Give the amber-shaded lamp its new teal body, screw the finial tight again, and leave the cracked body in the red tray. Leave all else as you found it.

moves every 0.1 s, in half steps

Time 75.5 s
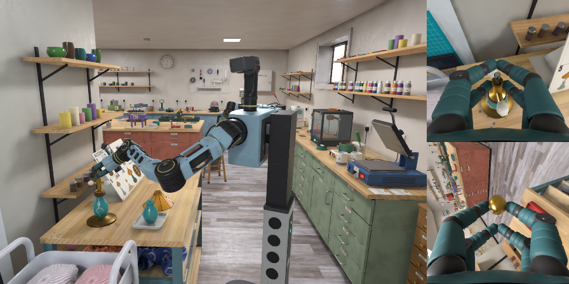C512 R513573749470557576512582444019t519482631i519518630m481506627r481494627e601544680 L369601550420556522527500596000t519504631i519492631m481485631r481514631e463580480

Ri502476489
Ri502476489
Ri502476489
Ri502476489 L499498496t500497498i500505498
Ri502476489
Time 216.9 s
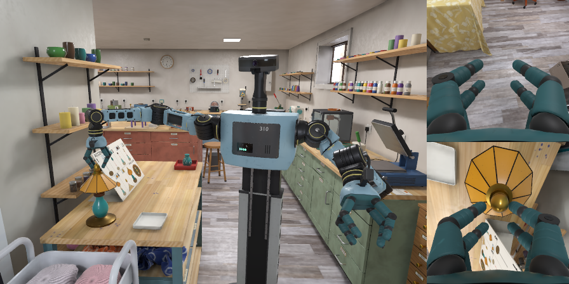C512 R369593555500600500402500478031t518476631i519523631m481523631r481477631e434540596 L585582388487558419401500517041t518529631i519471631m481471631r481529631e640589479

R500498500500484500500
R501498502500496500500
hold
hold
R502500499
R502500496t500503500i500498500m500498500r500502500
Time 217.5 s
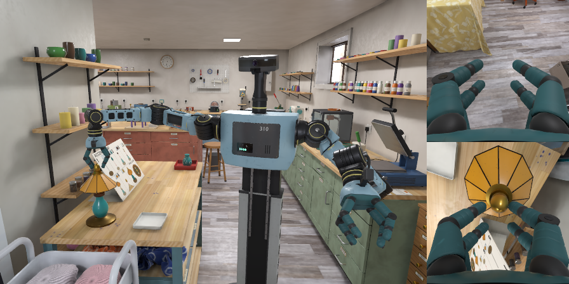C512 R369593555500600500404500471031t518476631i519523631m481523631r481477631e433540596 L586582388487558419401500517041t518529631i519471631m481471631r481529631e640589479

R501500494t500506500i500495500m500490500r500504500
hold
Rt500506500i500495500m500496500r500504500
Rt500501500i500500499m500497500r500504500
Ri500500499m500498500r500504500
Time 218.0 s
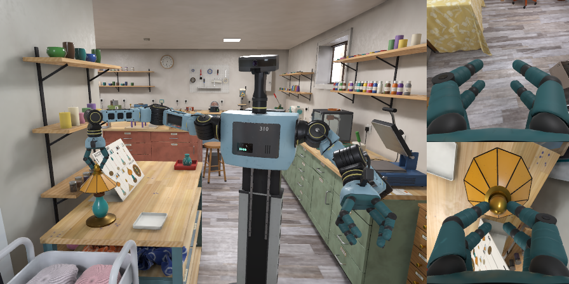C512 R368593554500600500404500471023t518481632i519521631m481515631r481482631e433540595 L586582388487558419401500517041t518529631i519471631m481471631r481529631e640589479

Rr500504500
Rt500509497i500489497m500492497r500508497
Rt500516494i500478492m500482491r500518492
Rt500514494i500481493m500484492r500515493
Rt500514495i500480493r500511495
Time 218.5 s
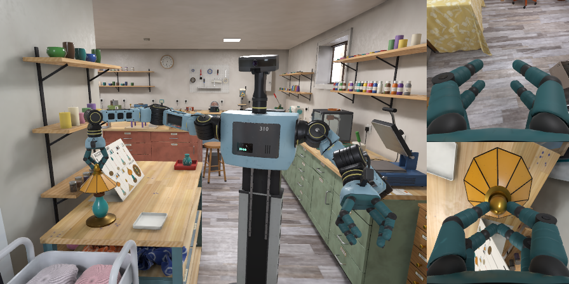C512 R368593554500600500404500471019t518483631i519518630m481505627r481493627e433540595 L586582388487558419401500517041t518529631i519471631m481471631r481529631e640589479

Rt500514494i500480492
Rt500515495i500479492m500491496r500509496
Rt500515494i500478491m500490495r500510495
Rt500516494r500511495
Ri500477490m500489494
Rt500517493i500476490m500488494r500512494
R503498500500504500500i500475489m500487493r500513493
R504498502500516500500t500518493i500474489
R507498503500530500500t500519492i500474488m500486492r500514492
R508498501500538500500i500473487m500485491r500515491
R510498503500542500500t501522490i500469484m500482489r500519489
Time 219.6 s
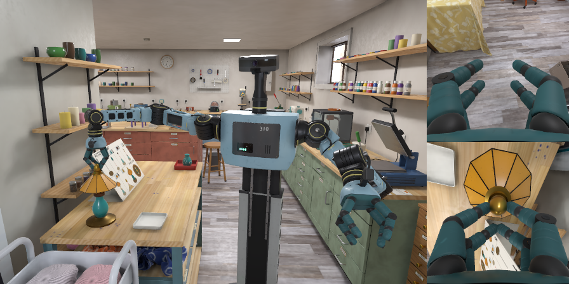C512 R369593554500600500401500487019t517483631i519518630m481504627r481494627e433540595 L586582388487558419401500517041t518529631i519471631m481471631r481529631e640589479

R510498503500542500500t501524488i500466481m500478486r500522486e501506504
R508498504500540500500t501526486i500463478m500476483r500524483e505504507
R501498502500490500500e498500497
R499498498500476500500t502526487
R499498498r500524484
